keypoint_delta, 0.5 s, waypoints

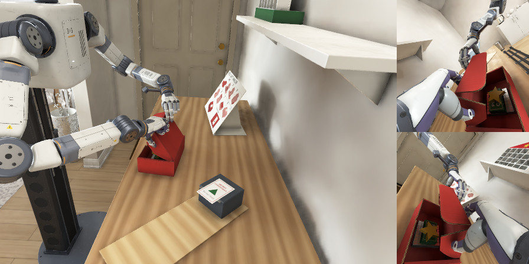R -130 500 902, 30 85 42, 40 -52 76, 71, tips 15 4 124, 24 90 126, 6 90 125, -10 40 66, -21 39 59. L -107 499 1058, 18 86 -49, -18 51 84, 71, tips 15 -4 124, 23 -90 126, 7 -90 126, -10 -40 66, -22 -39 60. Camera 1485, 3 46 89, 100 -6 0

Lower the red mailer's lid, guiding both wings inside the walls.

R483517500516488516491500497t501503500i501498500m500500500r500500500l501500500 L482516506512489479495500506t502495500i500500500m500500499r500500501l500500500
